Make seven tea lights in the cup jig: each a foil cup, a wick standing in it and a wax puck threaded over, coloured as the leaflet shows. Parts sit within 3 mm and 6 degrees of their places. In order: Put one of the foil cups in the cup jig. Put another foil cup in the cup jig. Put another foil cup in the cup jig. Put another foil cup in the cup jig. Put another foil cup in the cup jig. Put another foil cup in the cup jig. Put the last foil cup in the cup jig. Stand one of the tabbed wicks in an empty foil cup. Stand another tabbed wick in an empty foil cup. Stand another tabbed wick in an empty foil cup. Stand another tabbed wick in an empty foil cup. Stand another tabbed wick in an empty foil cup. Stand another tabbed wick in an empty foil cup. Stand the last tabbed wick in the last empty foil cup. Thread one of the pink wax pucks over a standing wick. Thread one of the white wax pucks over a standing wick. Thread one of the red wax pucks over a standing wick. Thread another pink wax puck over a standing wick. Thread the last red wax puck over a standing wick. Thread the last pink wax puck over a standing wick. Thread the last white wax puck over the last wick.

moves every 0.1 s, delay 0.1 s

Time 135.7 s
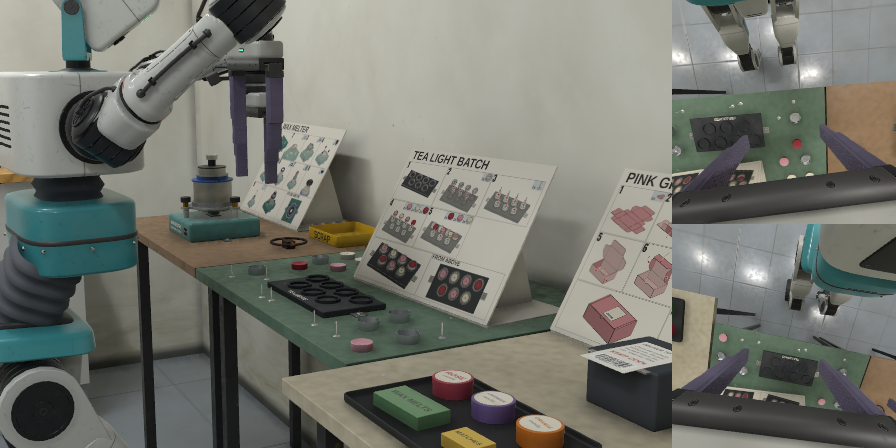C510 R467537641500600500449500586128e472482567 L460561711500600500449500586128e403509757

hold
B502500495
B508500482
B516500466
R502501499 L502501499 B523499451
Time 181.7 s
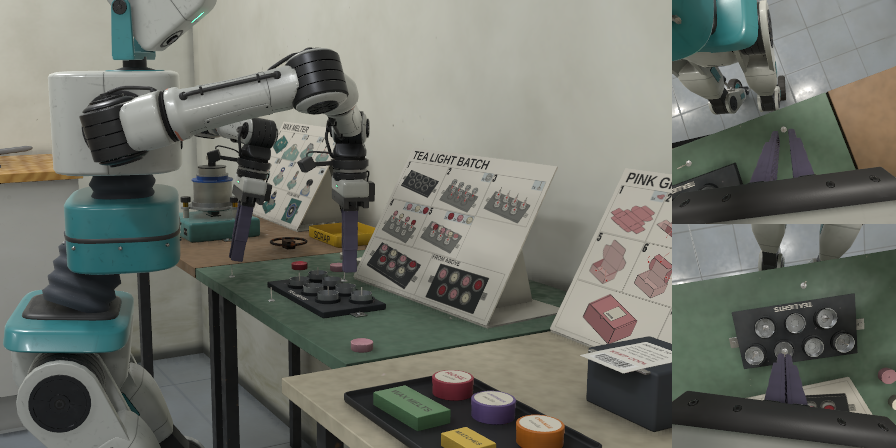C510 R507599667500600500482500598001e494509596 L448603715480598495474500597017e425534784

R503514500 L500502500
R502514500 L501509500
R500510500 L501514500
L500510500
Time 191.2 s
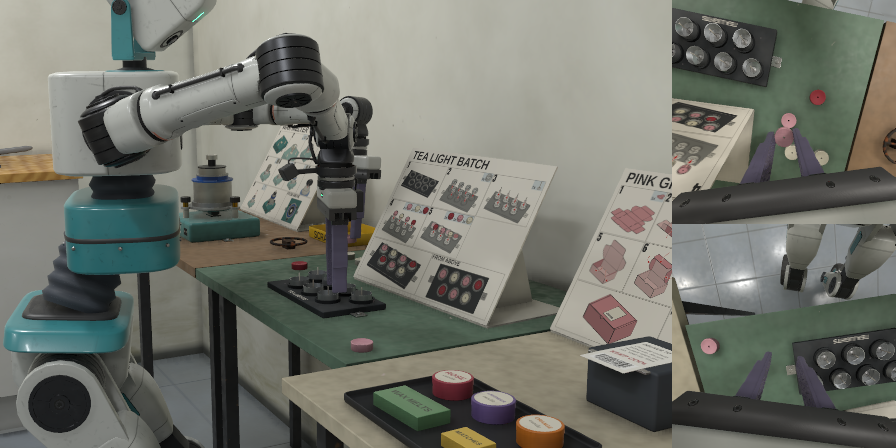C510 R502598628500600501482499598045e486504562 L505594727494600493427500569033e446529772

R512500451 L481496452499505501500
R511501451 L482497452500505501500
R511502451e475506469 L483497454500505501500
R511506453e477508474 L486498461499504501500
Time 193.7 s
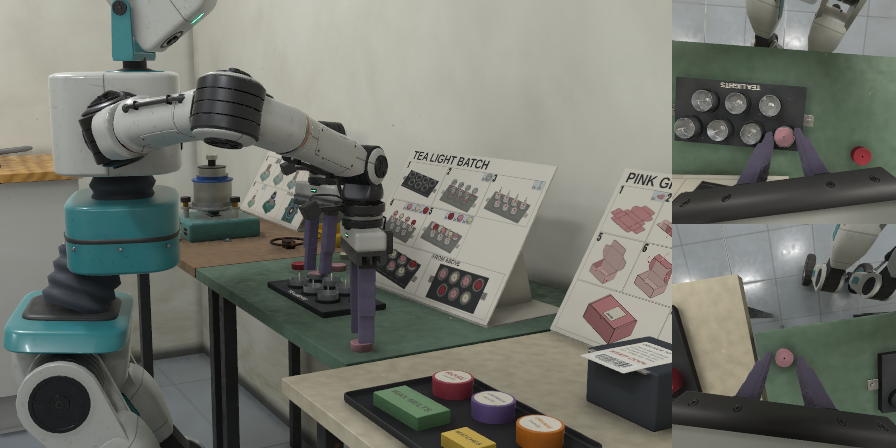C510 R511607591500600500482500598045e468516534 L491605693492599493436500576046e456535762

L500498502
L502491509500499499500
L504484519501497499500e491488512
L507487534501495499500e485489517
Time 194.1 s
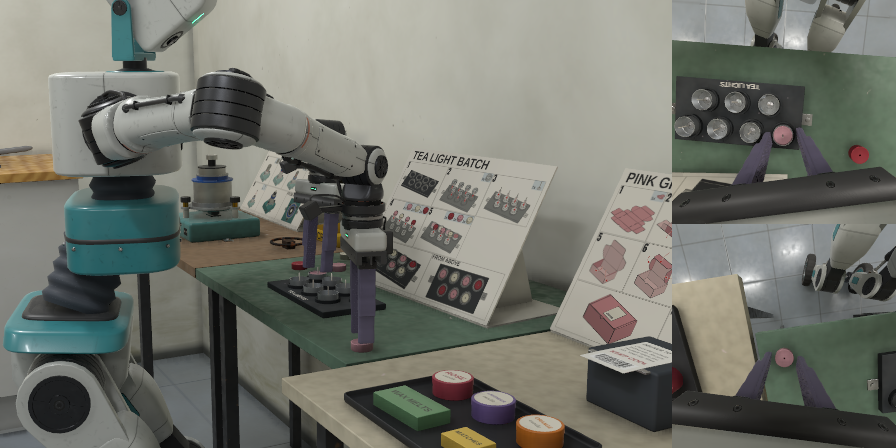C510 R512608591500600500482500598045e468516534 L491603695493599493435500576046e455534763

L511495546502494499500e479493522
L516500551502494498500
L521500550502493498500
L526499547502493498500
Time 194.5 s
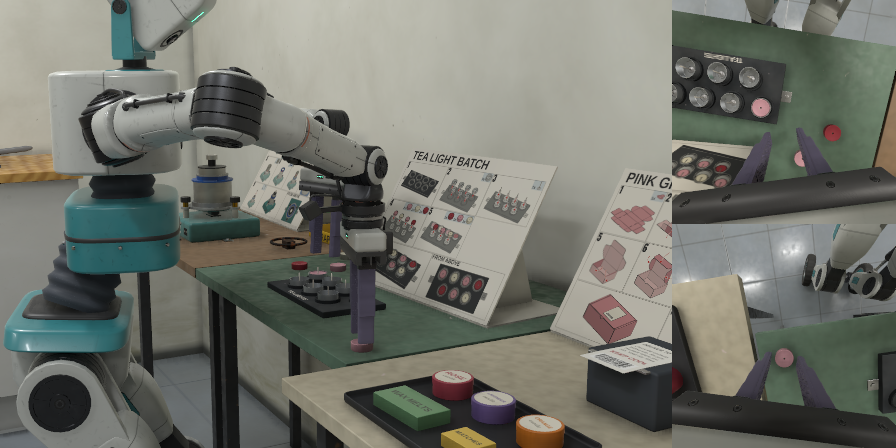C510 R511608591500600500482500598045e469516534 L496600713495600495429500570046e447531771

L530500544503493498500
L533503542503493498500
L533506537503494498500
L525515526502495498500
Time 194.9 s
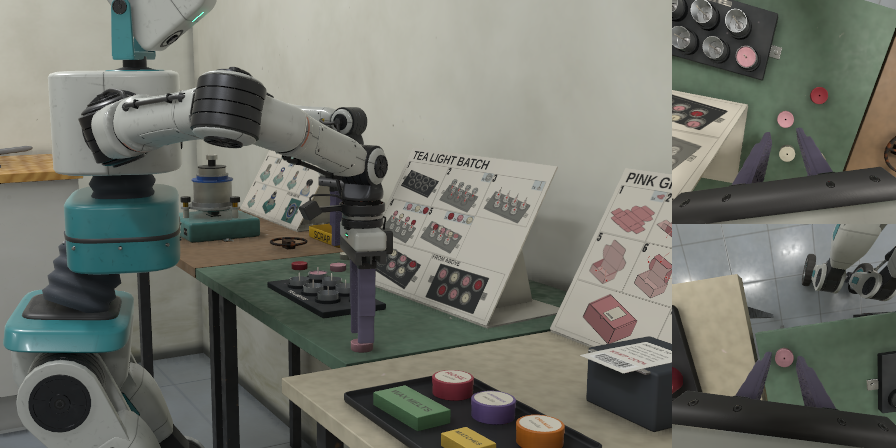C510 R511607591500600500482500598045e468516534 L508600733498600497422500562046e445531773

L514522515502496498500
L506517506
L502506501501499499500
hold
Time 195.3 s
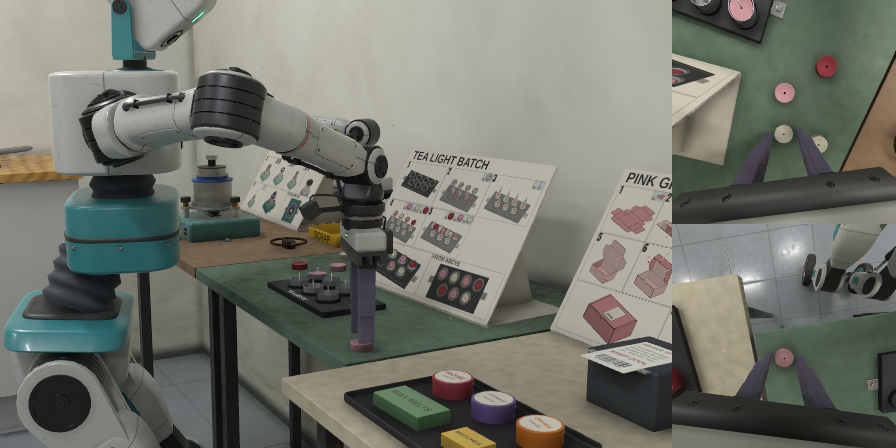C510 R512607591500600500482500598045e468516534 L515607742500600500418500558046e446533771

hold
L500505500
L500509500
L500507500500500500484
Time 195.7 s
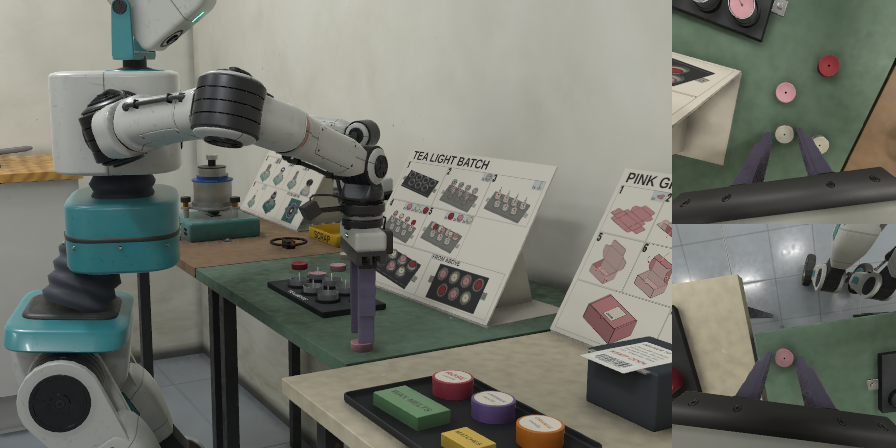C510 R511607591500600500482500598045e468516534 L515608742500600500418500557046e446534771

hold
hold
hold
hold
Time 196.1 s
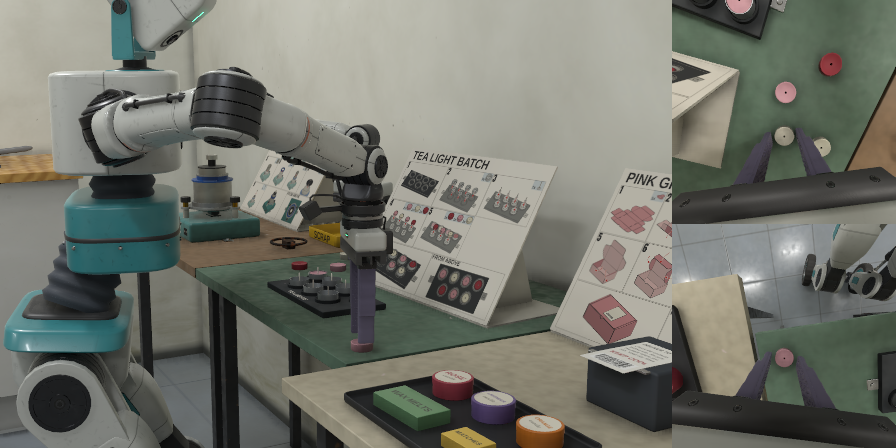C510 R511607591500600500482500598045e469516534 L515610742500600500418500557033e447534771

hold
L499492499
L498478498
L493470490
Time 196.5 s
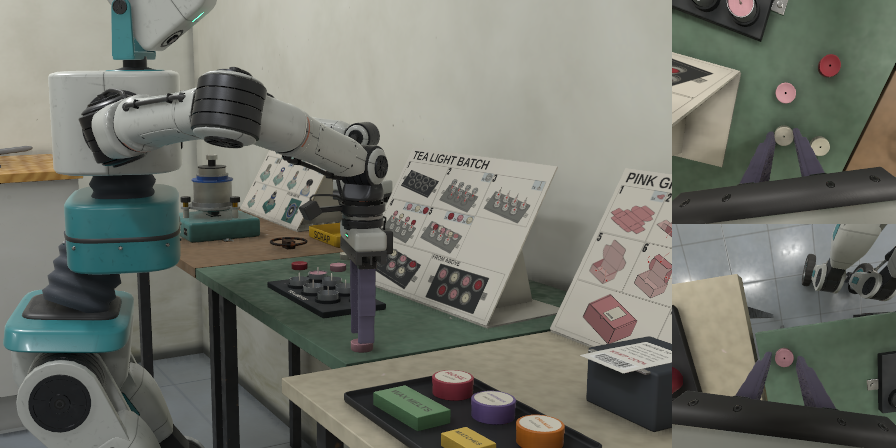C510 R512608591500600500482500598045e469516534 L515607741500600500418500557033e446534771

L484471477
L477478465
L474487458
L476494454e510494492
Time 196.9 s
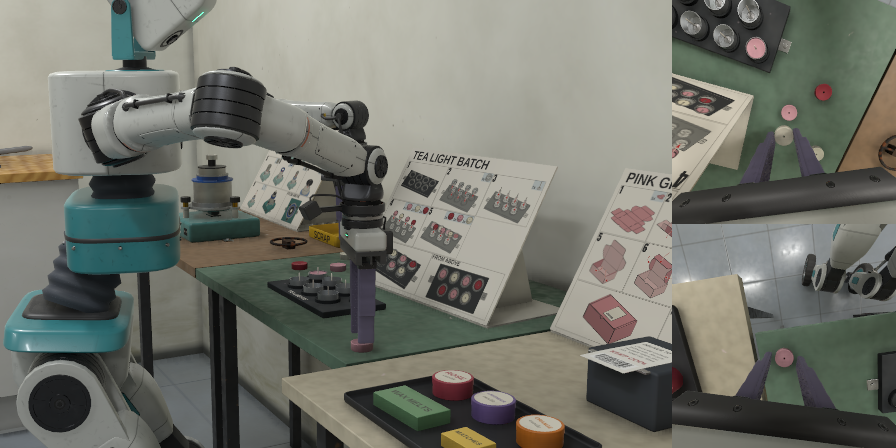C510 R511607591500600500482500598045e469516534 L508596730501600500418501557033e445529773

L480496451
L484496449
L488495448
L493495448
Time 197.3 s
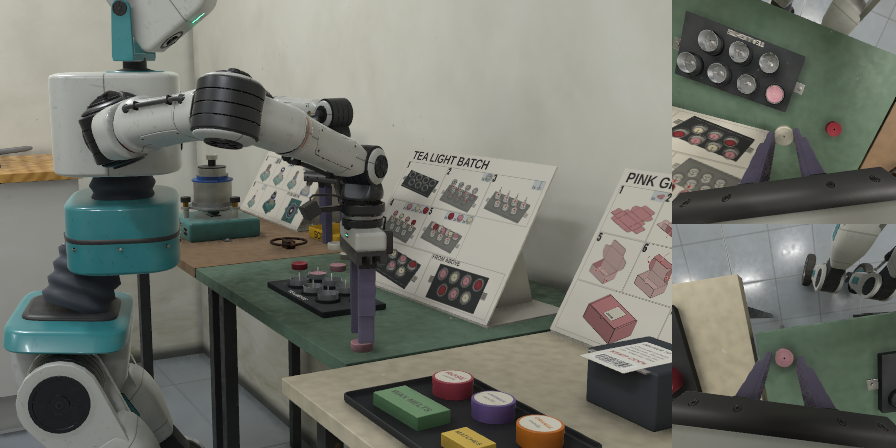C510 R511607591500600500482500598045e468516534 L500594708500600501418500557033e451528767

L497496447
L500497452
L501498461
L501500475
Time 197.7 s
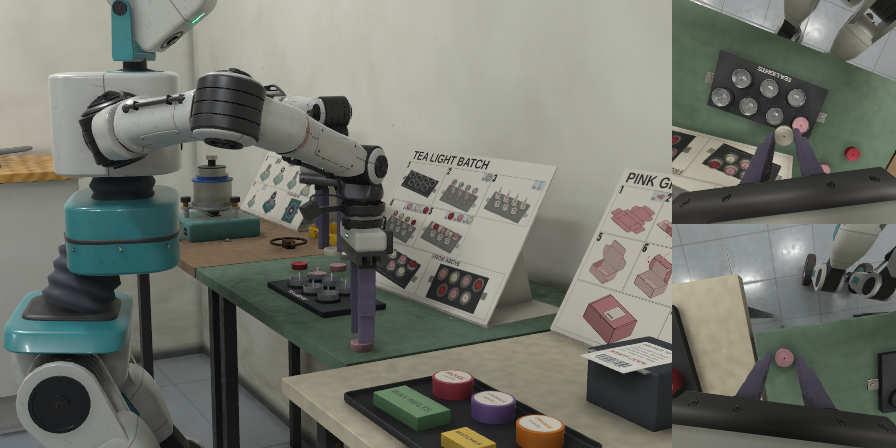C510 R512607591500600500482500598045e468516534 L499593686500600501418500557033e463527754

L500500489
hold
hold
hold
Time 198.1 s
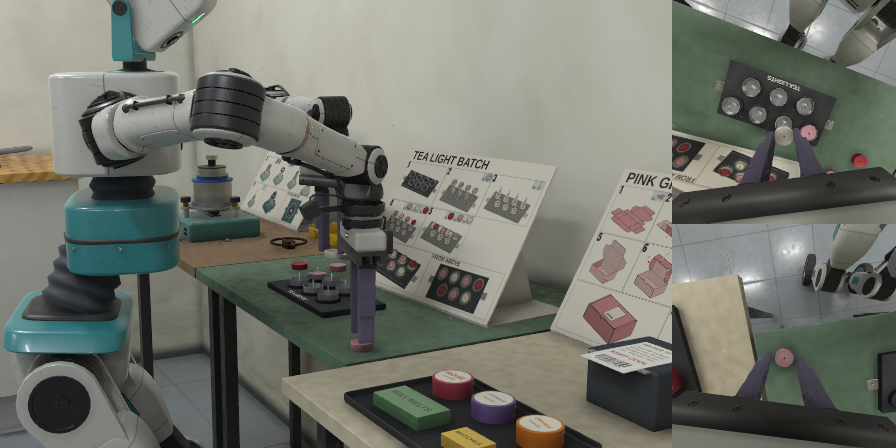C510 R511607591500600500482500598045e468516534 L499593682500600500418500557033e466527749

L498510498
L497519496
L498520496
L499516498
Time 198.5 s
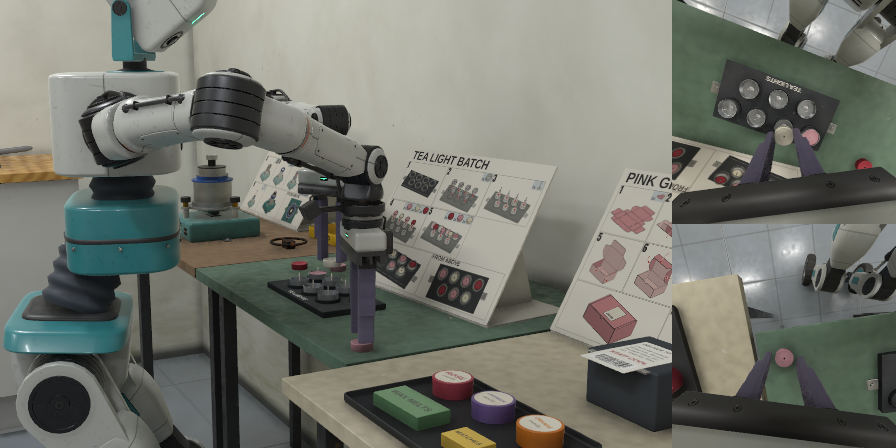C510 R511607591500600500482500598045e468516534 L499598680500600500418500557033e466529748

L499513500
L499511500
L500510500
L501509500500500500513
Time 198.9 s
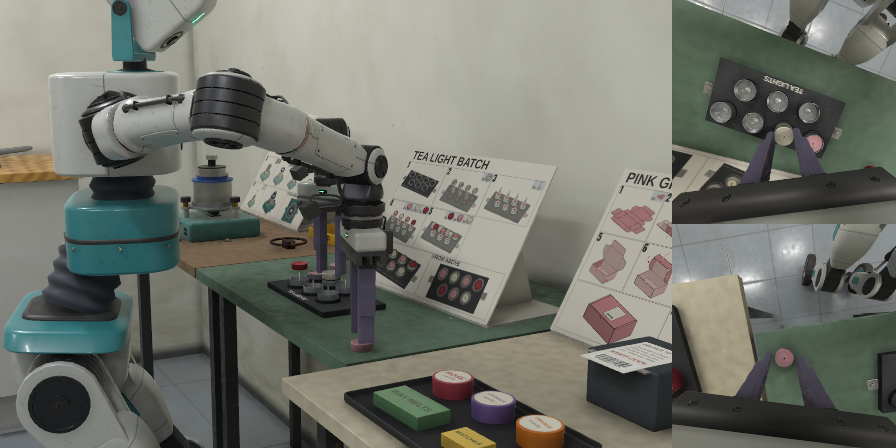C510 R511607591500600500482500598045e468516534 L498603680500600500418500557033e466533748

L500506500
hold
hold
L500498501
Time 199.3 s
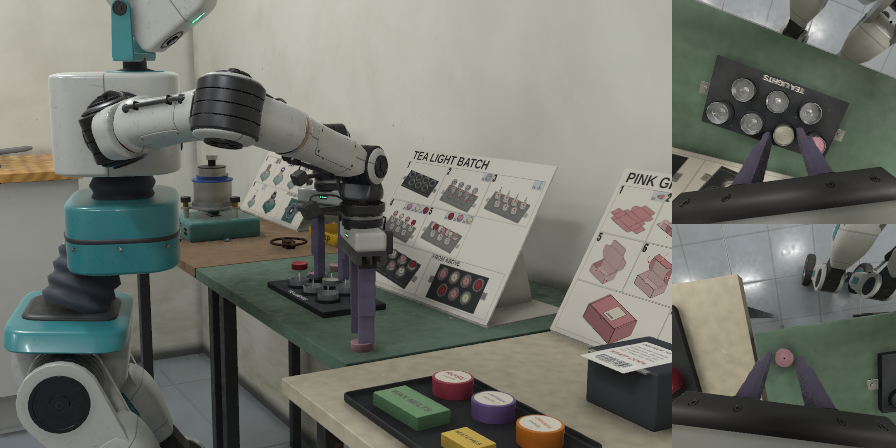C510 R511607591500600500482500598045e468516534 L498605680500600500418500557046e466534748

L498491509500501500500
L494484519500502500500
L489487533500503500500
L486494545500504500500
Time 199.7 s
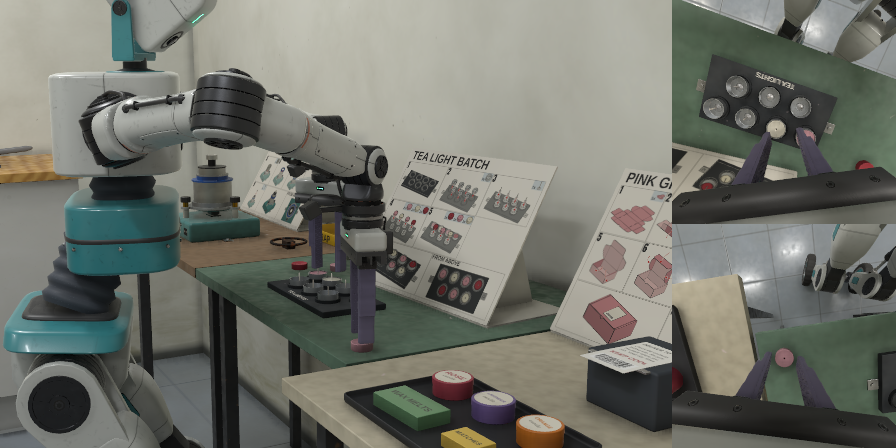C510 R511607591500600500482500598045e468516534 L496601686501600500419500559046e464532752

L484499551500504501500
L483500552500504501500
L483501551501505501500e462495536
L483501550501505500500
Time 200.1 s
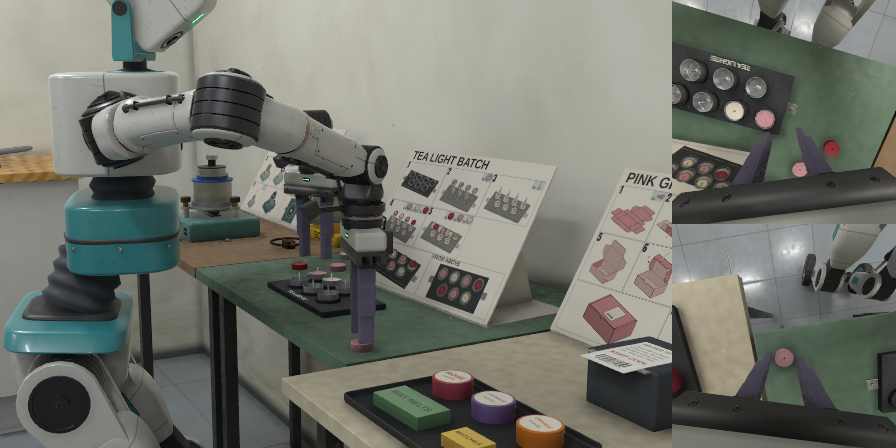C510 R511607591500600500482500598045e468516534 L489600708500600499423501564046e449531769

L484502550501504500500
L485506548500504501500
L489515535500504501500
L493521520
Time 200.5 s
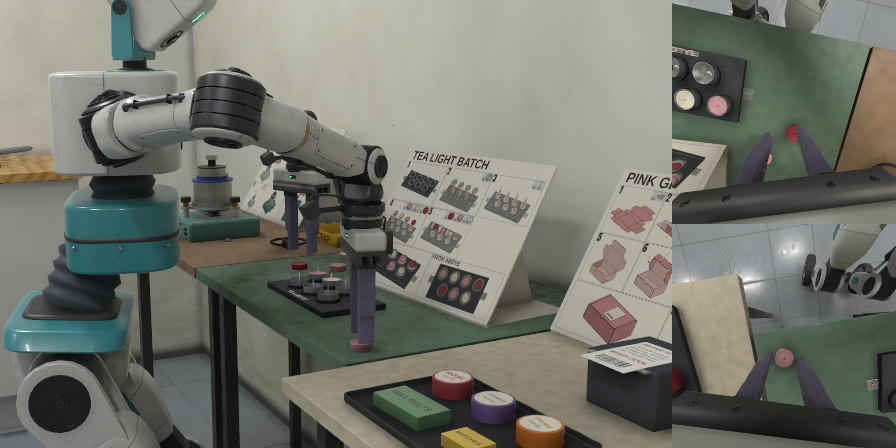C510 R511607591500600500482500598045e468516534 L482602729500600499428501569046e430530782

L497515509501501500500
hold
hold
hold
L500505500
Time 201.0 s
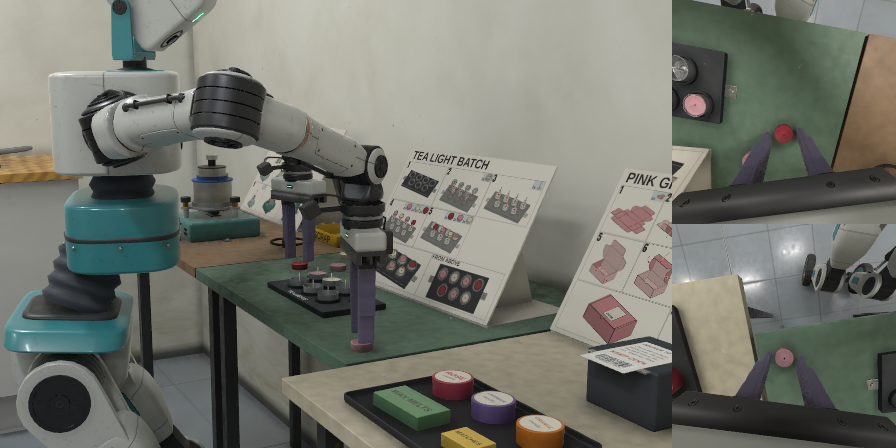C510 R511607591500600500482500598045e468516534 L480607732500600500429500571046e426532784

L500509500500500500484
L501507500
hold
hold
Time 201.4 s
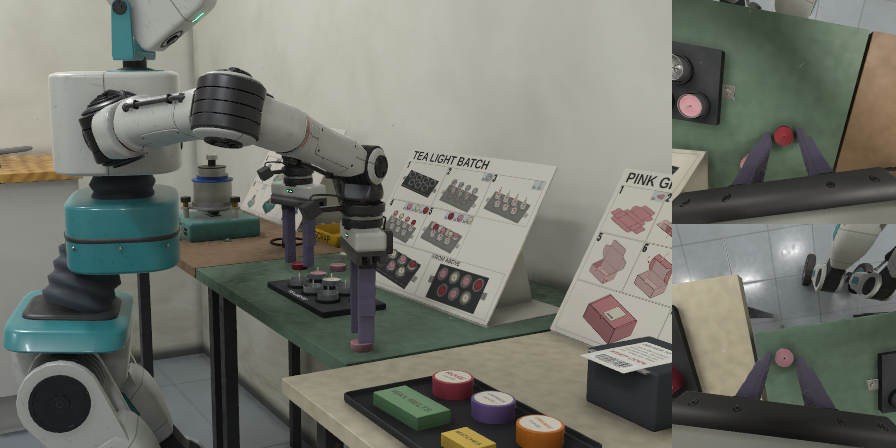C510 R511607591500600500482500598045e468516534 L480610732500600500429500571046e426533784

hold
hold
L500497500
L500486498
L502474494
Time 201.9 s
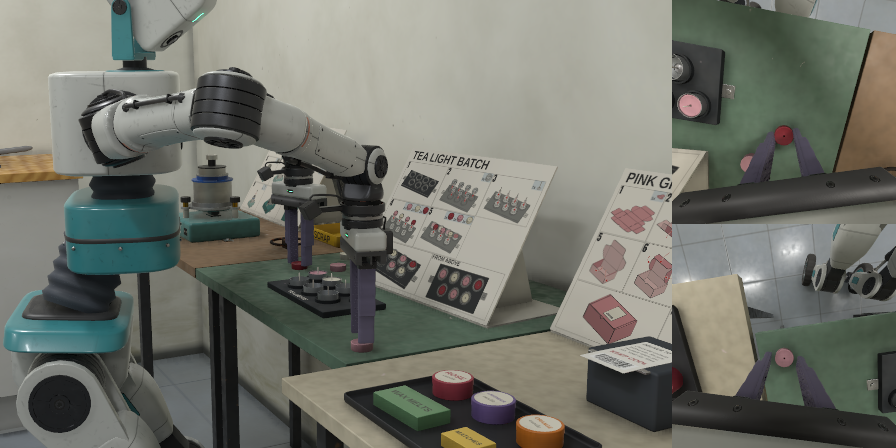C510 R511607591500600500482500598045e468516534 L480610732500600500429500571033e426533784

L508470482
L513473468e531490485
L517484458e541491477
L519493453
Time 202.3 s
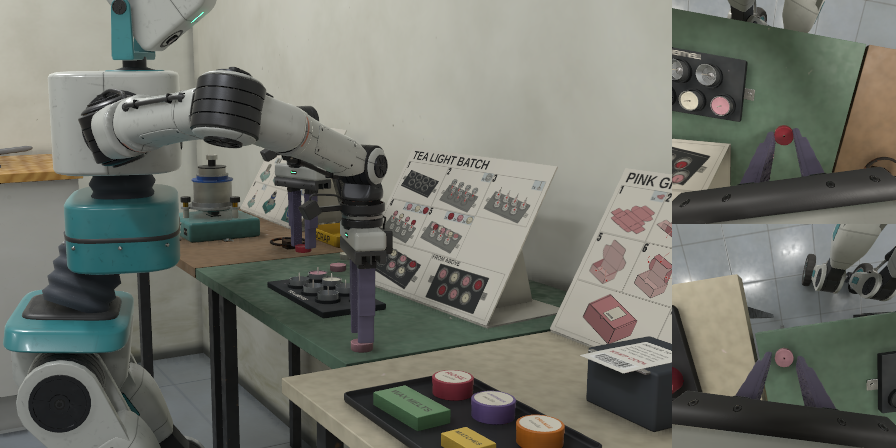C510 R511607591500600500482500598045e469516534 L484598725500600500429500571033e433529780

L519497452
L519496452
L519497452
L519497451
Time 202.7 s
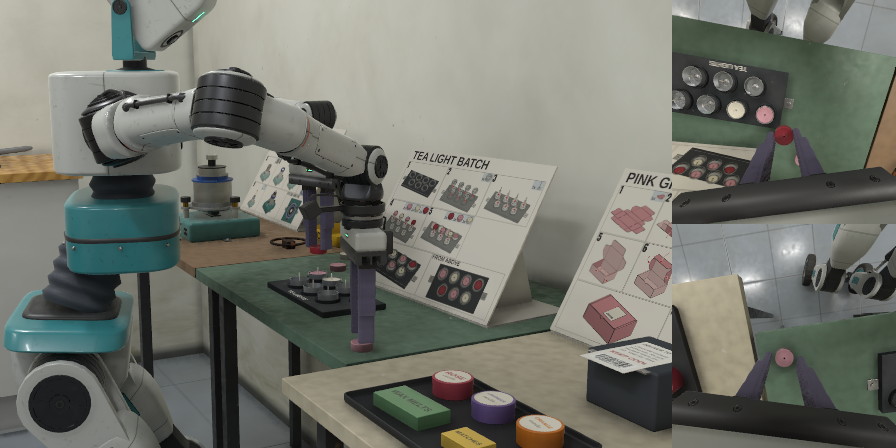C510 R511607591500600500482500598045e469516534 L493595704500600500429500571033e452528767

L519497451
L520496452
L520496452
L520496452
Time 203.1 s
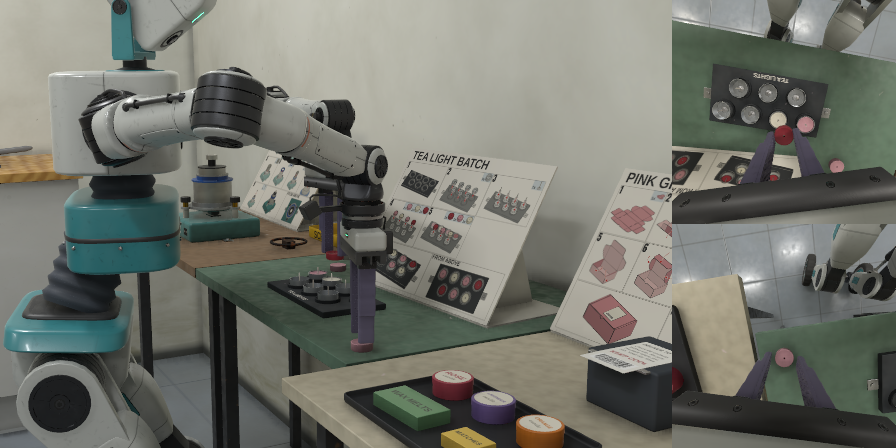C510 R511607591500600500482500598045e469516534 L501594683499600500429499570033e466528749

L520497452
L519497454
L516498461
L513500470
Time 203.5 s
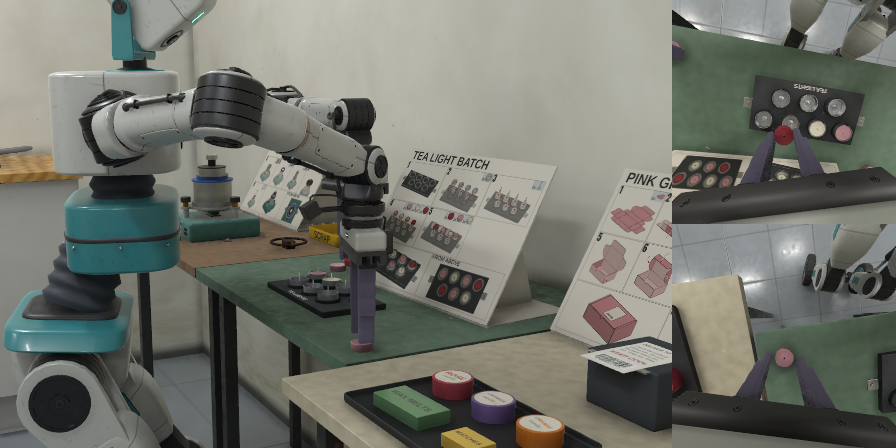C510 R512607591500600500482500598045e469516534 L510593662499600500429499570033e474527727

L508501484
hold
hold
hold
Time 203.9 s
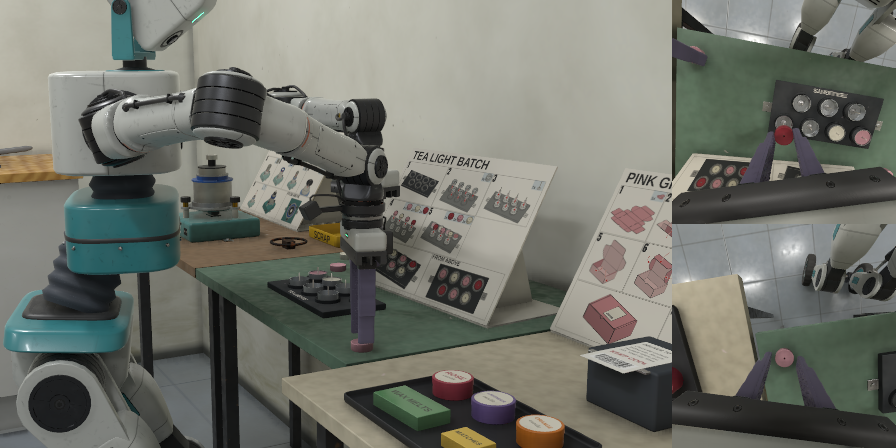C510 R511607591500600500482500598045e468516534 L514593654500600500429500571033e475527718

L498509498
L496518496
L497520497
L498516499
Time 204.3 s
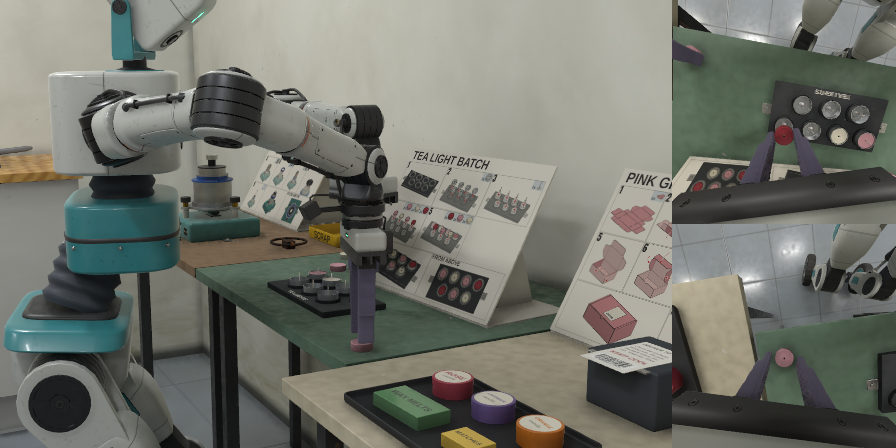C510 R511607591500600500482500598045e468516534 L513597653500600500429500570033e475529718

L500512500
R500501500 L500511500
R500505500 L500511500
R500508500 L500509500
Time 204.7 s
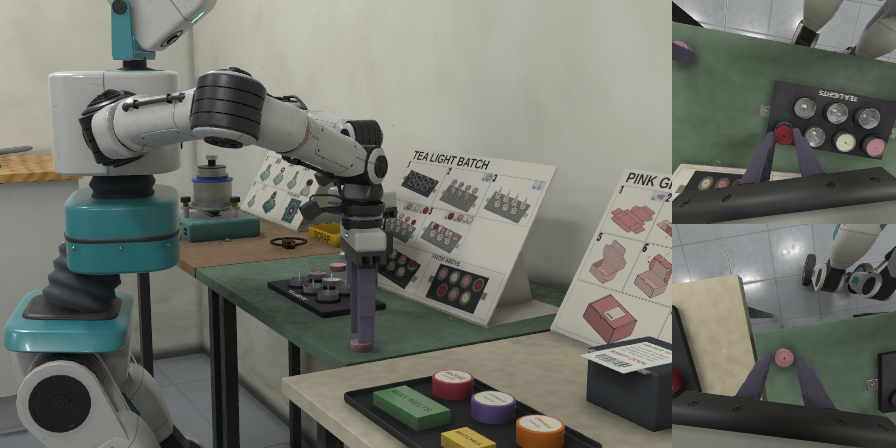C510 R511608591500600500482500598045e468516534 L513603653500600500429500571033e475532718

R500506500 L500505500
L500502500
hold
R500500500500500500484 L500500500500500500513
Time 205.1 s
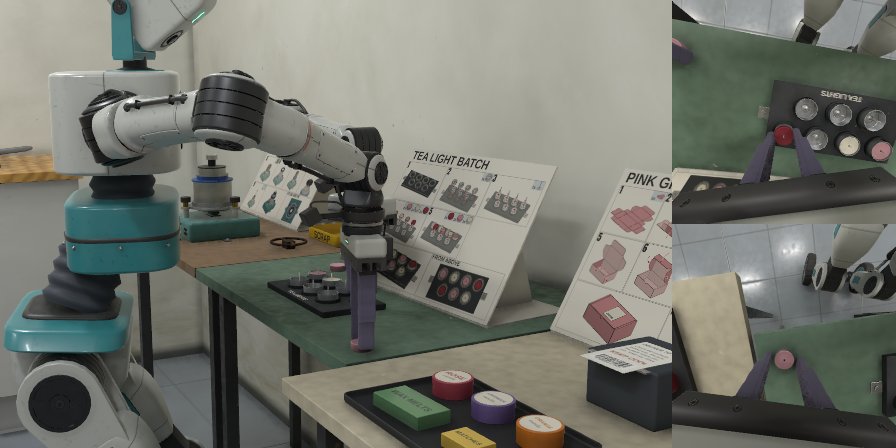C510 R512610591500600500482500598045e469517534 L513605653500600500429500571033e475533718

hold
hold
hold
hold
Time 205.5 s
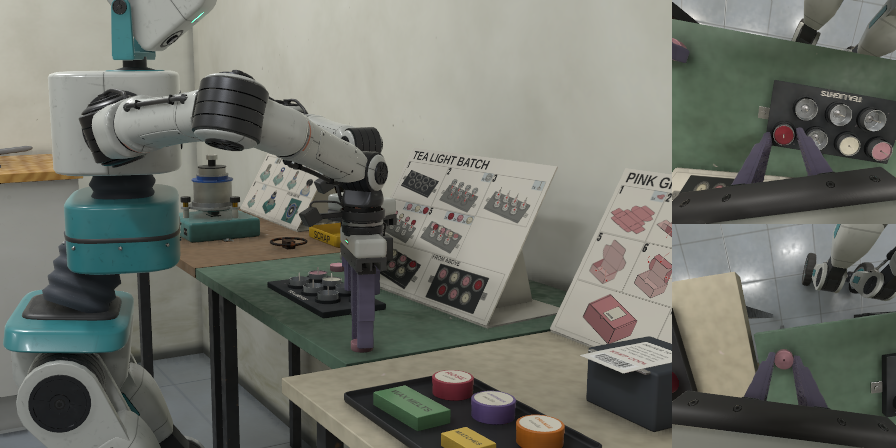C510 R512610591500600500482500598032e469517534 L513605653500600500429500571046e475533718

hold
R500498501 L500498501
R500486502 L498490509
R500473507 L495482519501501499500
R499469521 L492485534502502498500
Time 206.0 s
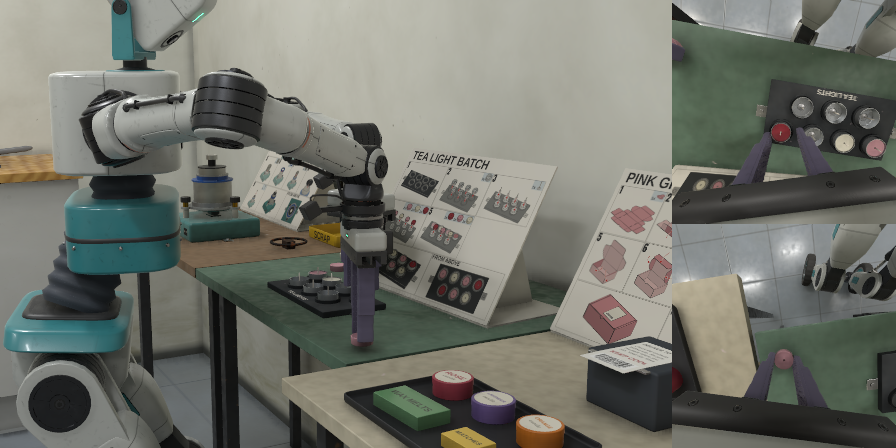C510 R512606591500600500482500598032e469516534 L512602655501600500429500571046e475532719

R498473536 L489493547502502498500
R499483547 L488498554502501499500
R499492552e529486536 L487500554503501498500
R498497553 L487500553503502498500
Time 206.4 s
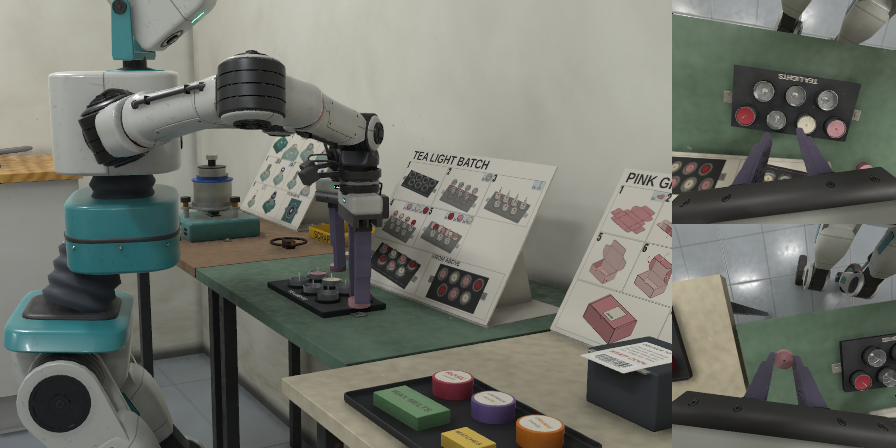C510 R510596608500600499482501598032e475511542 L507599676504600503431501572046e471529738

R498496553 L487500554503502499500
R498496553 L488500554503502499500
R499496553 L490501554503502498500e472494540
R498497553 L495500554503502498500
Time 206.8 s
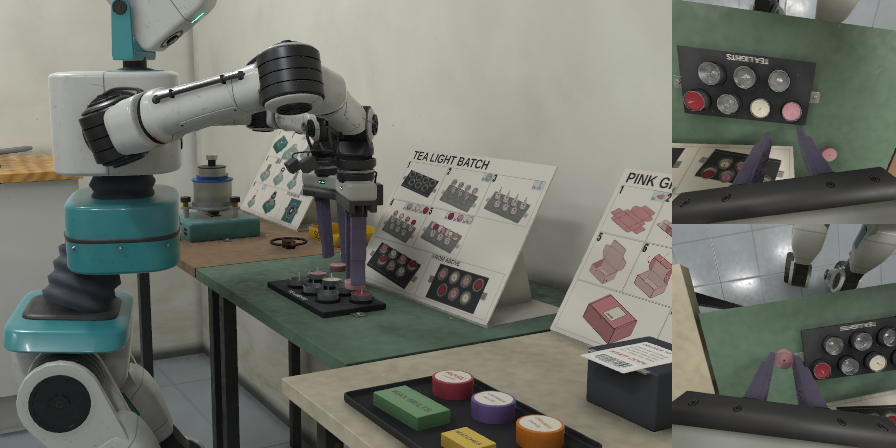C510 R509594631500600499482501598032e486507560 L501599699508599507433500575046e460528757

R498496553e514496547 L501500554502502498500
R498496553e511497548 L509500553502502498500
R499496552e508501546 L517500551503502498500
R499499544e504501539 L526500547503501497500
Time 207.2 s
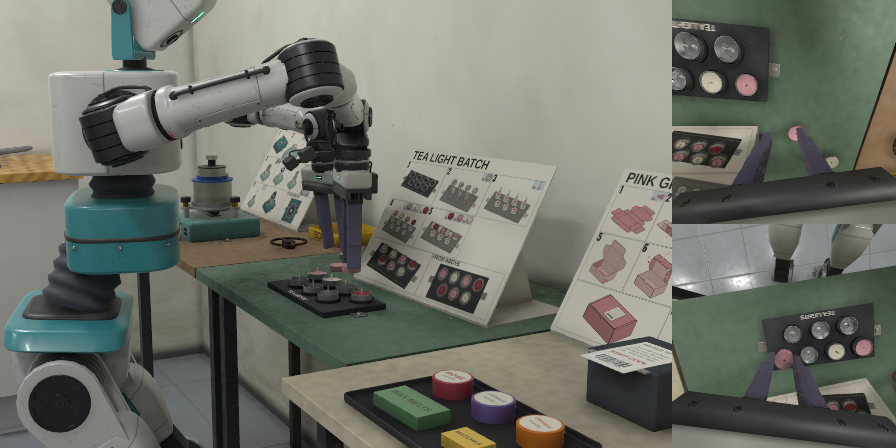C510 R508593655500600499482501598032e493506582 L502599723512599509436501577046e446526772

R500500533e502502530 L532500544503501497500
R500500517 L535500542503502497500
R500500505 L538500540502502497500
L539500539502502497500
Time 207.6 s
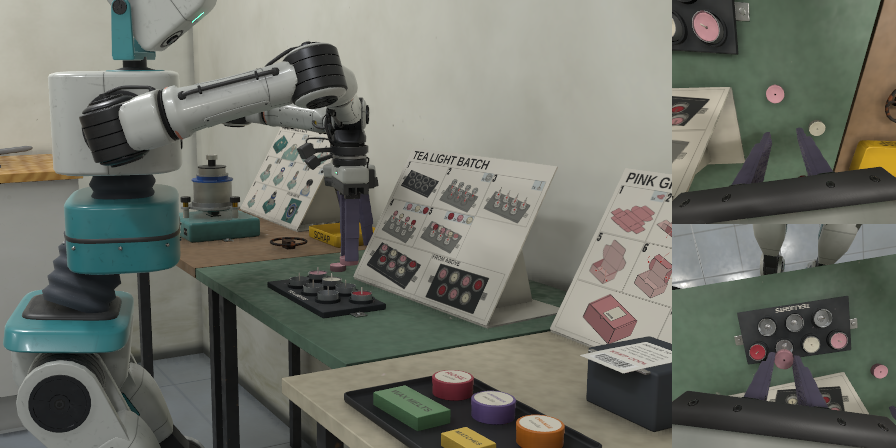C510 R507593667500600500482500598032e494507595 L516599742516598513438500578046e442526775

L539500538503502497500
L538500538503502497500
L539500538503502496500
L539501538502502496500
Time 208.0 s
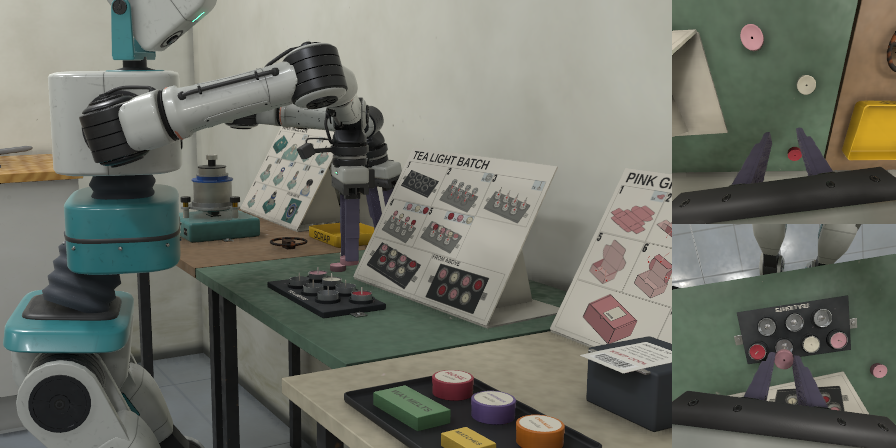C510 R507593667500600500482500598032e494507595 L532599760520597515440500580046e447527772

L537505536502501496500
L528514526502501496500
L517521515502501497500
L508516507502501498500
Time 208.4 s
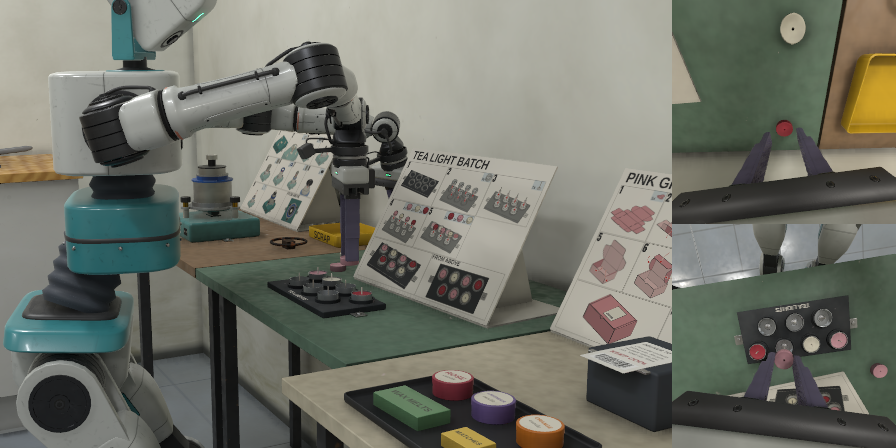C510 R507593667500600500482500598032e494507595 L545604774524596517442500582046e454530765

L503506501
hold
hold
R497510499
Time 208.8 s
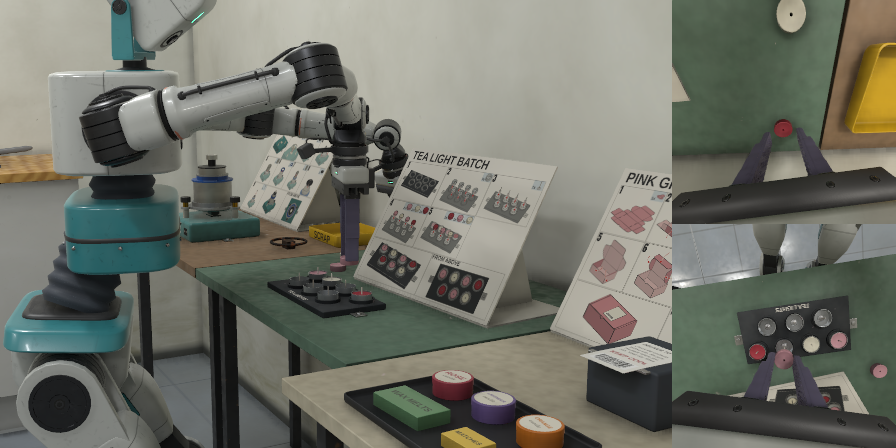C510 R507593667500600500482500598032e494507595 L547606775525595518443500582046e455532763

R494519499
R495520499
R498516499
R500513500
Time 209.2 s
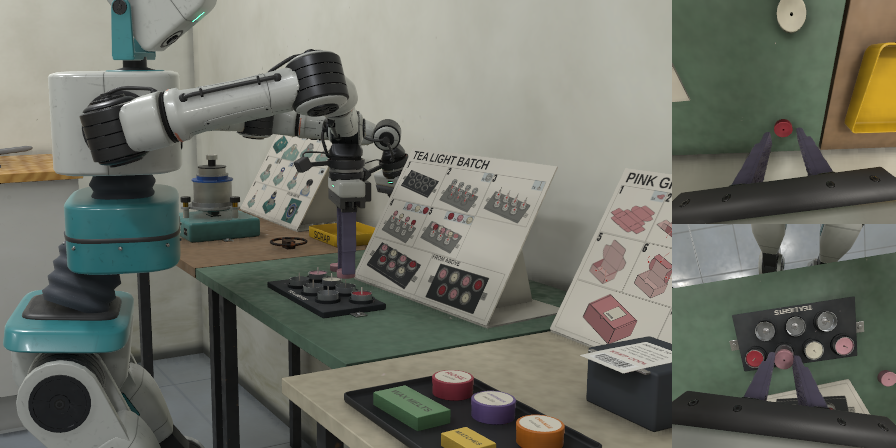C510 R506600666500600500482500598032e494509595 L547606775525595518443500582046e455532763

R501510500 L501501500
R500510500 L500506500
R500510500 L500511500
R500506500 L500508500
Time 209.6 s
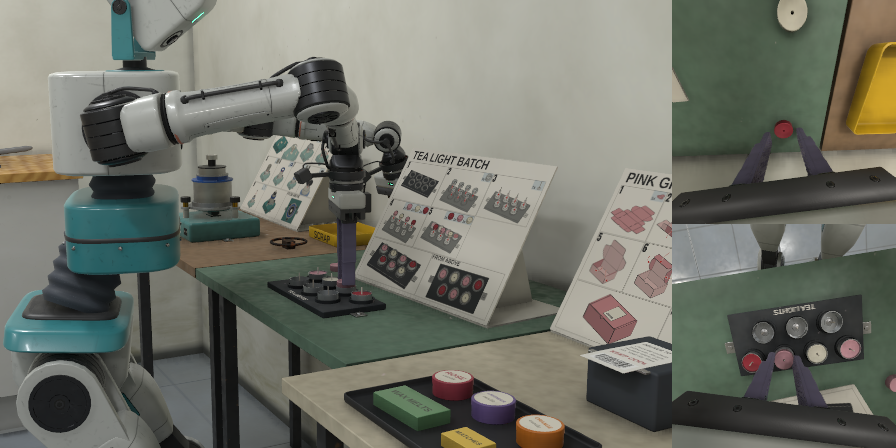C510 R506605666500600500482500598032e495512596 L547608775525595518443500582046e455533763

hold
hold
R500500500500500500513 L500500500500500500484
hold
hold
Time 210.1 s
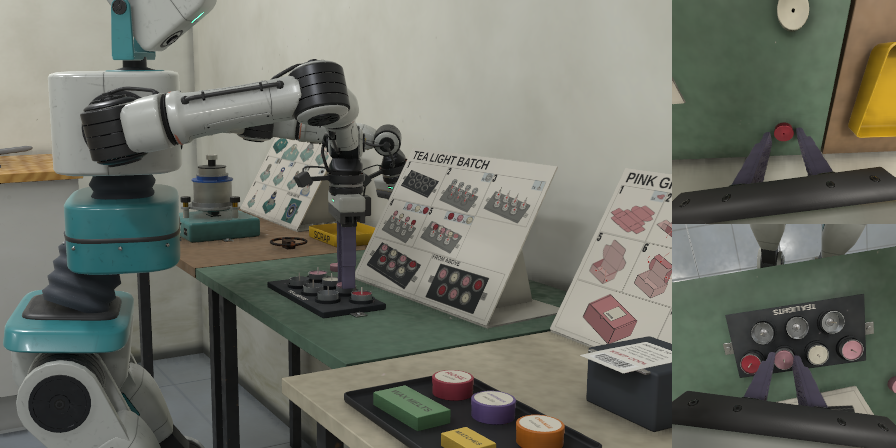C510 R506605666500600500482500598032e495513596 L547609775525595518443500582046e455534763

hold
hold
hold
R500498499 L500497500
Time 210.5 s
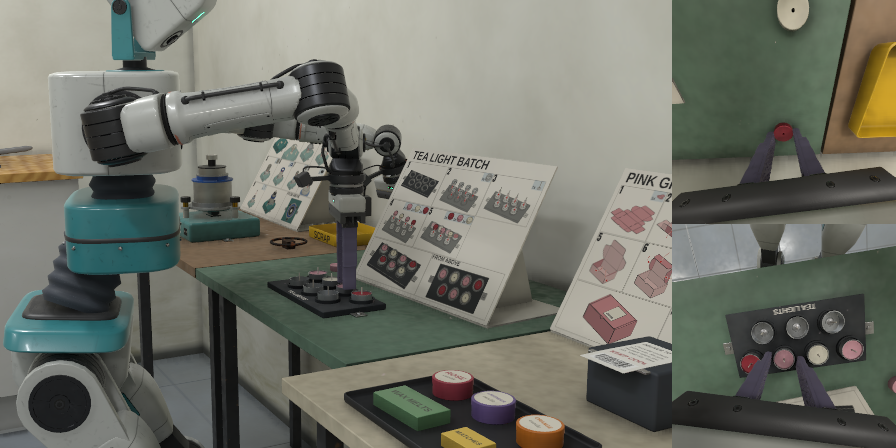C510 R506605666500600500482500598045e495513596 L547610775525595518443500582033e455534763

R504489493 L499485498
R511479485 L495473495
R520478473 L485470484
R526483462 L474475473
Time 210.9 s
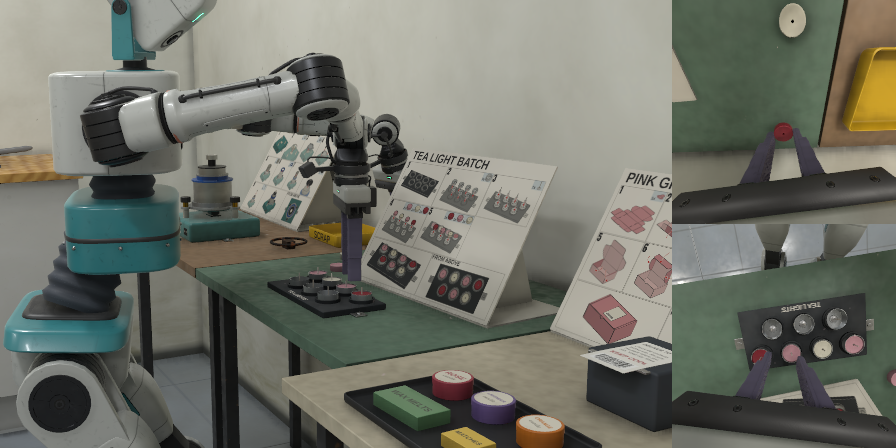C510 R509599662500600500482500598045e495511592 L545602773526595518443500582033e454531765

R530486457e494493467 L467485465
R530486457 L464494462
R530486457 L463498460
R530487457 L463498460e489494508
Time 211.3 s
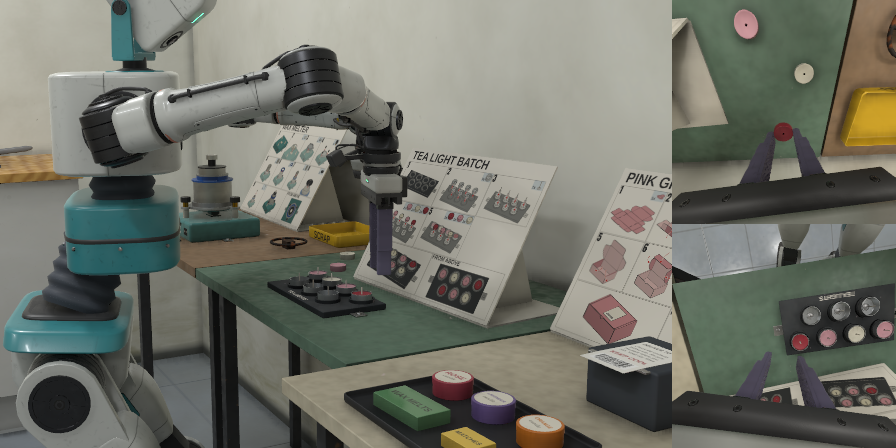C510 R522593643500600500482500598045e493508578 L531596757526595519443500582033e445527773

R531487457 L463498459e493494505
R530488458 L464498459e497496502
R525491464 L465499457e501497499
R520493472 L467499456
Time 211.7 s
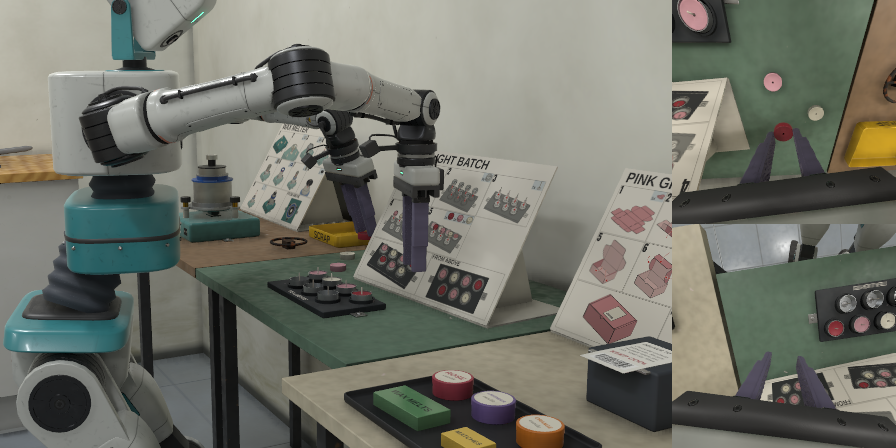C510 R536587625499600500482499598045e490508568 L516594739526595518443500582033e441525776

R511496485 L469498455
L471498454
L472498453
L473498452
